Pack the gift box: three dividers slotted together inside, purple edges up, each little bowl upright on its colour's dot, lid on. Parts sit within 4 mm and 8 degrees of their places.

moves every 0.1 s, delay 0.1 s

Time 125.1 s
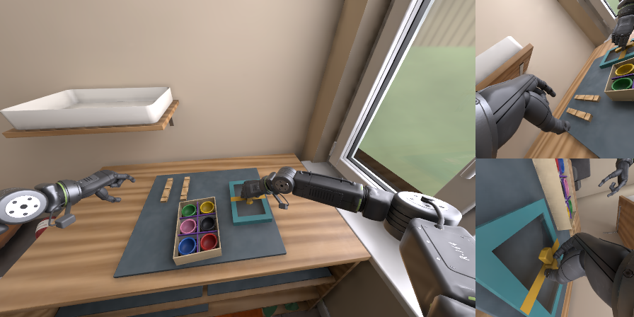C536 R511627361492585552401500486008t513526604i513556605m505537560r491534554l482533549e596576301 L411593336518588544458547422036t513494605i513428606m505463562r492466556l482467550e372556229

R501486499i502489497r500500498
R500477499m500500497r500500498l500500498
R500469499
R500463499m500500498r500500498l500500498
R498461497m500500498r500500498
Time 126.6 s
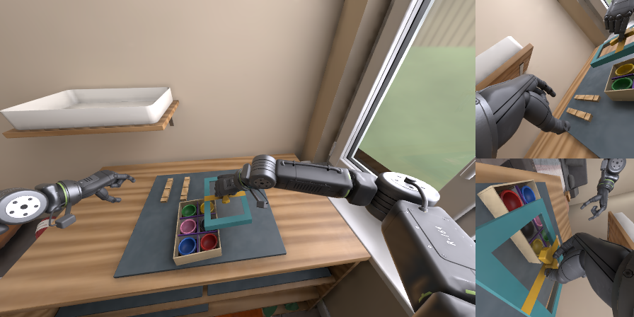C536 R487606343490585552402500482008t513526604i514556605m505538553r492535547l482535543e586569309 L411593336518588544458547422036t513494605i513428606m505463562r492466556l482467550e372556229

R455499466500498500500r499501500
R459499469500497500500
R467499474
R477501481
R487505489
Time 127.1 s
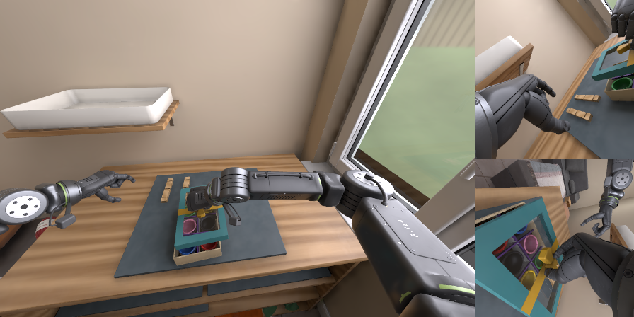C536 R469606330489585552402500479008t513526604i514556605m505538553r491536547l482535543e571572314 L411594336518588544458547422036t513494605i513428606m505463562r492466556l482467550e372556229

R495508495
R499509498
R501508499
R501506499
hold
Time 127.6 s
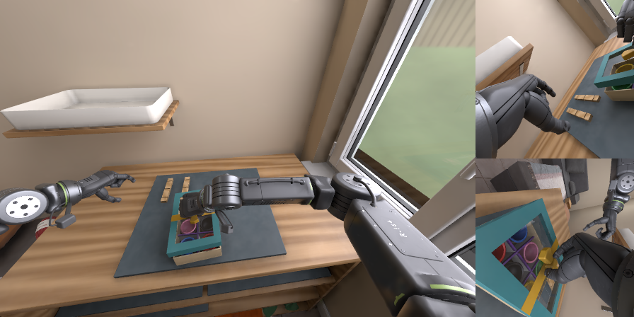C536 R466609328489585552402500478008t513526604i514556605m505538553r491536547l482535542e567574314 L411593336518588544458547423036t513494605i513428606m505463562r492466556l482467550e372556229

R501501499
hold
hold
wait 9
R502506500501500501500
R503511501501501502500
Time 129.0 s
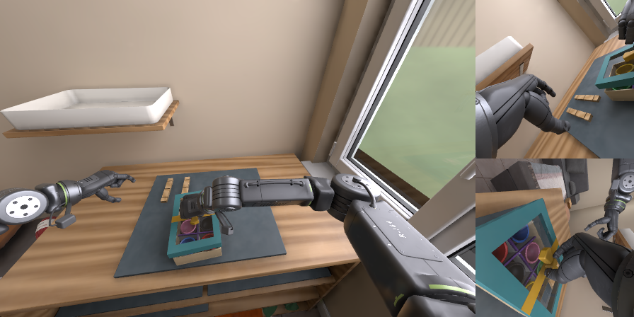C536 R466610328489585552402500478008t513526604i514556605m505538553r491536547l482535542e567575314 L411593336518588544458547423036t513494605i513428606m505463562r492466556l482467550e372556229

R503514501500501502500
R502513500
R501512499
R501511499
R501508499
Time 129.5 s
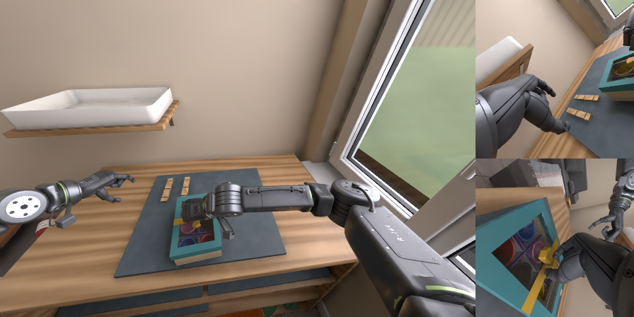C536 R466616328487584552402498479008t513526604i514556605m505538553r491536547l482535542e568578313 L411593336518588544458547423036t513494605i513428606m505463562r492466556l482467550e372556229

R501505499
hold
R501501499
hold
hold
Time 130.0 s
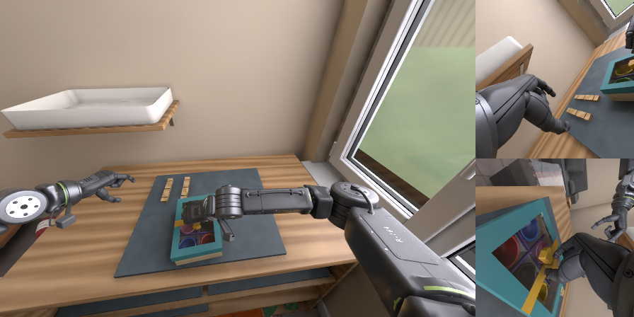C536 R466618328487584552402498479008t513526604i514556605m505538553r491536547l482535542e568580312 L411593336518588544458547423036t513494605i513428606m505463562r492466556l482467550e372556229

hold
R501502499
R501505499
R501506499
R501506499
R501504499
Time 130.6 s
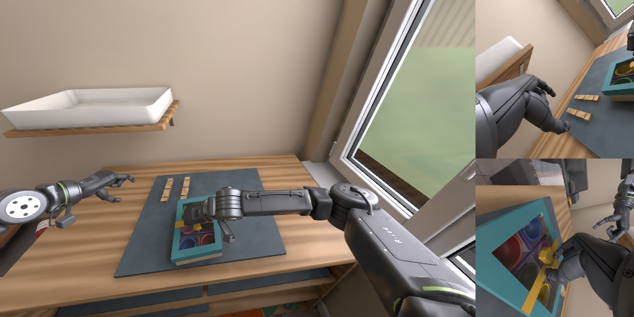C536 R466619328487584552402498479008t513526604i514556605m505538553r491536547l482535542e568581312 L411593336518588544458547422036t513494605i513428606m505463562r492466556l482467550e372556229

hold
R501501499
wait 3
Rt501505499i501494499
Rt501500500i500499500
Rt500499500i500501500
Rt500498500i500502500
R501499500t500498500i500502500
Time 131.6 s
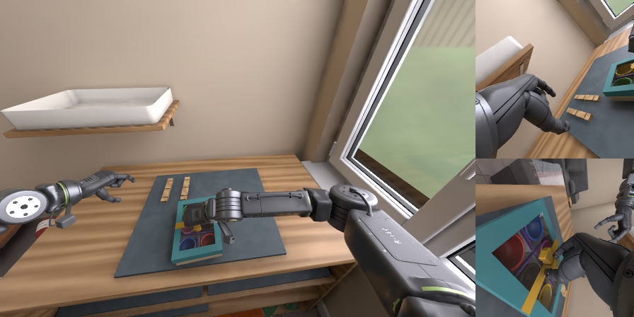C536 R466621328487584552402498479010t513524605i514557605m505538553r491536547l482535542e568582312 L411593336518588544458547423036t513494605i513428606m505463562r492466556l482467550e372556229

Rt500497500i500503500
Rt500491500i500506500m500499503r500500501l500499503
Rt500492500i499504500m500499506r500498505
Rm500499506r500499504l501499505
Rt500498500m500500505l501499503
Rm500500504r500500502
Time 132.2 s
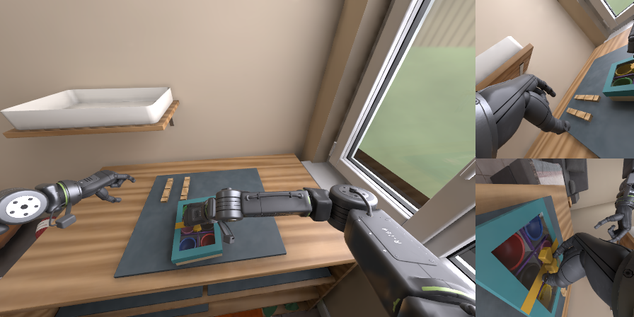C536 R466620328487584552402498479021t513516605i513563605m505536558r491534551l482534546e568581312 L411593336518588544458547423036t513494605i513428606m505463562r492466556l482467550e372556229

R501499499l500500501
R501496499r500500502l500500501
R501490499l500500501
R501485499r500500502l500500501
R501481499l500500501
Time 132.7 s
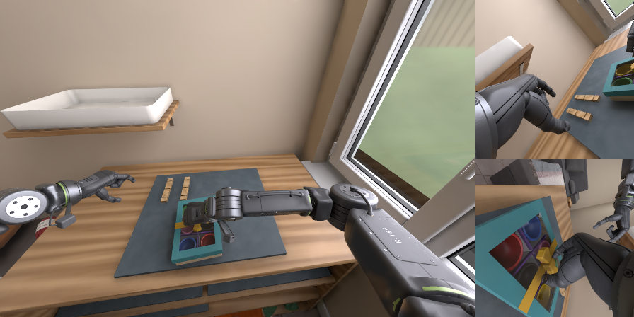C536 R466619328487584552402498479022t513515605i513563606m505536562r491534554l482533548e568581312 L411593336518588544458547423036t513494605i513428606m505463562r492466556l482467550e372556229

R506480500500501501500l501500501
R516479501499502502500e515486500
R530479504498504504500l501500501
R544480506498506506500
R553481507497507507500
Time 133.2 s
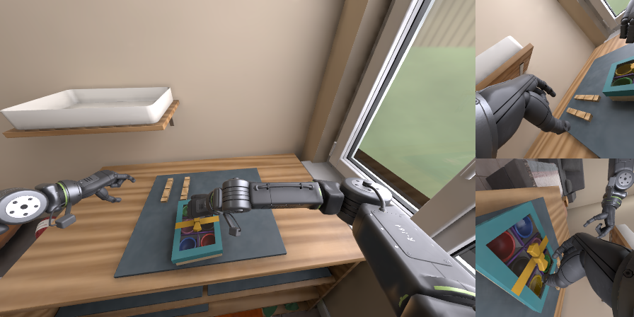C536 R472611329487585551402495482022t513515605i513563606m505536562r491534555l482533550e573576312 L411593336518588544458547423036t513494605i513428606m505463562r492466556l482467550e372556229

R558482507497508508500
R554484507497508507500
R545487506497507506500
R532491504
R520495502
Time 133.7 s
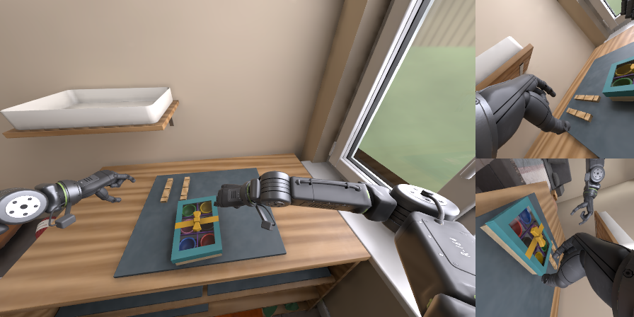C536 R492604332483585549401485492022t513515605i513563606m505536562r491534555l482533550e594573303 L411593336518588544458547423036t513494605i513428606m505463562r492466556l482467550e372556229

R510497501499501501500
hold
hold
hold
hold
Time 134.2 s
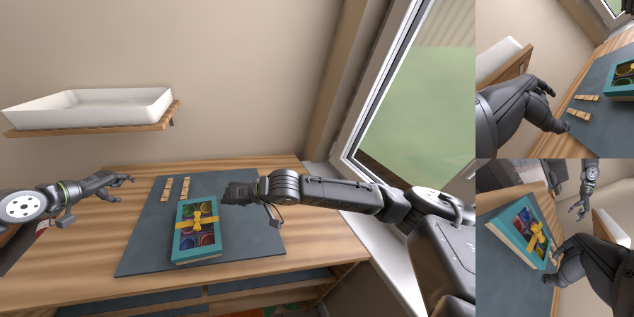C536 R496603333483586549402484494022t513515605i513563606m505536562r491534555l482533550e599572300 L411593336518588544458547422036t513494605i513428606m505463562r492466556l482467550e372556229

hold
hold
hold
hold
hold
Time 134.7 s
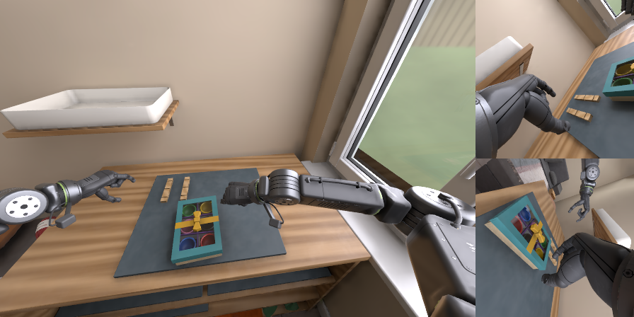C536 R496603333483586549401484494022t513515605i513563606m505536562r491534555l482533550e599572300 L411593336518588544458547423036t513494605i513428606m505463562r492466556l482467550e372556229

done
